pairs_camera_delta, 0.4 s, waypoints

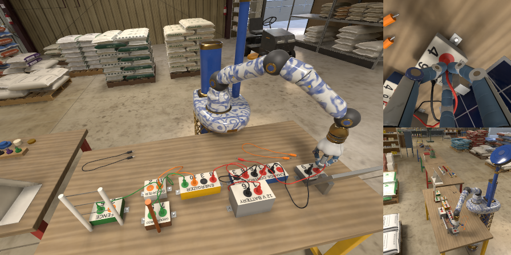R 583 167 778, 6 80 60, 29 56 -78, 3, tips 0 -9 147, 7 5 147, -10 6 147. Base. Camera 714, -6 -80 -60

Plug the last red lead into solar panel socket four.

position x=+0 y=+16 z=+13 rotation rx=+0.2 ry=-0.1 rz=+0.1 grip=-3 thumb thumb_x=+0 thumb_y=+6 thumb_z=-3 index index_x=-9 index_y=-5 index_z=-4 middle middle_x=+8 middle_y=-5 middle_z=-4
